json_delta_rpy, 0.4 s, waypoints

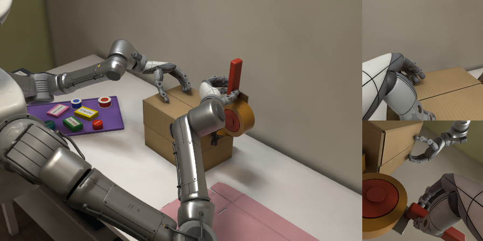R 701 -203 339, 99 3 -12, -3 100 -1, 16, tips 16 33 134, 25 65 135, 6 65 135, -11 63 131. L 701 50 218, 9 -64 -76, -99 0 -12, 74, tips 11 -6 134, 25 -96 135, 6 -96 135, -12 -96 132. Base. Camera -208 -1058 1046, 54 64 -55, 77 -64 1

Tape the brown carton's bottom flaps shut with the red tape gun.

{"right": {"position": {"x": 1.6, "y": 28.3, "z": -0.6}, "rotation": {"roll": 17.1, "pitch": 0.3, "yaw": 1.3}, "grip": 0.02, "thumb": {"thumb_x": -3.0, "thumb_y": 37.0, "thumb_z": -17.0}, "index": {"index_x": -2.2, "index_y": -17.3, "index_z": -6.5}, "middle": {"middle_x": -0.5, "middle_y": -8.8, "middle_z": -3.8}, "ring": {"ring_x": 0.1, "ring_y": -6.2, "ring_z": -2.4}}, "left": {"position": {"x": 0.4, "y": 1.1, "z": -6.1}, "rotation": {"roll": 0.0, "pitch": 0.3, "yaw": 0.4}, "grip": 0.76, "thumb": {"thumb_x": -1.0, "thumb_y": 4.9, "thumb_z": -1.0}, "index": {"index_x": 0.5, "index_y": 0.1, "index_z": 0.0}, "ring": {"ring_x": -3.0, "ring_y": -0.4, "ring_z": 0.4}}}
